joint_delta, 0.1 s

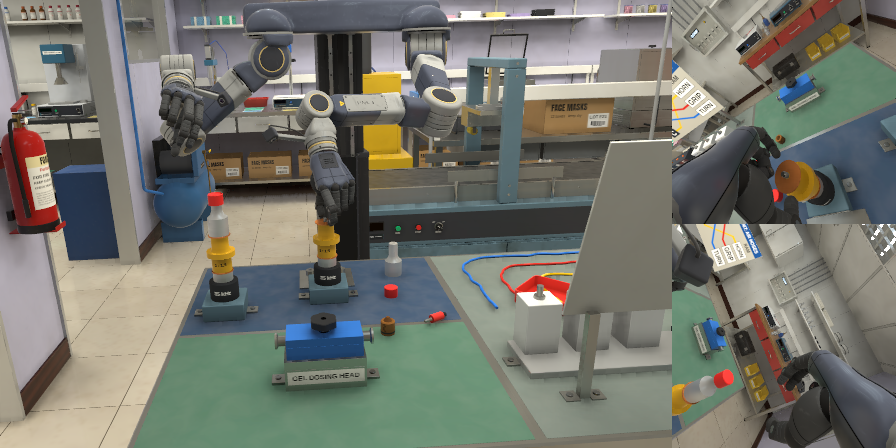R joints 85 54 -63 108 59 -55 -28, 532 -399 332, 54 -23 -81, 80 44 41, 44, tips 15 17 124, 24 76 125, 6 76 126, -10 40 66, -21 39 60. L joints -15 66 -73 62 25 -87 82, 536 -132 163, 0 0 -100, -99 -16 0, 34, tips 16 -13 109, 15 -80 110, 6 -44 72, -10 -39 63, -21 -39 57. Torso joints 706. Base. Camera 1572 -254 488, -94 13 -30, 14 99 -3

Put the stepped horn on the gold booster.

R499500497503506495497508t500495500i500505500m501504499r500501500l500500500 L509518493526505485501501t500500500i500500500m500500502r500500502l500500502 B500500500
